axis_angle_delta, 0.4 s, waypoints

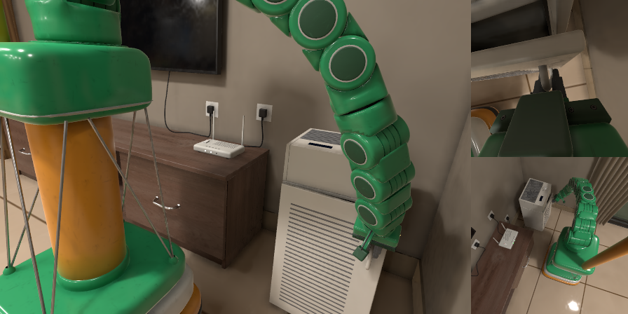R 365 -653 393, 50 -2 -87, -6 -100 -1, 14. Camera -348 -628 855, 82 46 -34, 50 -86 4

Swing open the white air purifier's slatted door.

position: -5.1 1.2 0.4; rotation: 0.00 -0.02 -1.00 10.5; gripper: 0.0
